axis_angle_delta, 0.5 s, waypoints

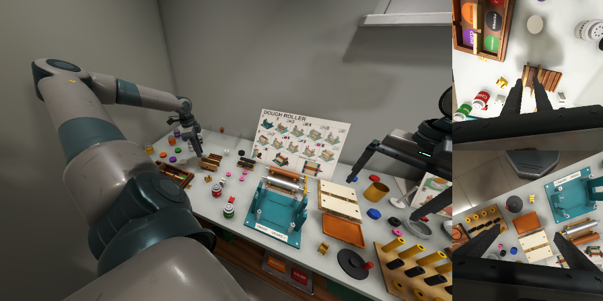R 575 32 266, 0 0 -100, 0 100 0, 128. L 345 651 106, 14 -15 -98, 58 81 -5, 24. Base. Head 55 38. Camera 104 73 606, 45 64 -62, 82 -58 0

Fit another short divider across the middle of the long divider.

right position: 0.0 0.0 0.0; rotation: 0.89 -0.45 0.00 0.2
left position: 6.2 -3.1 -1.8; rotation: -0.04 -0.20 -0.98 20.2
base: 0.0 0.0 0.0
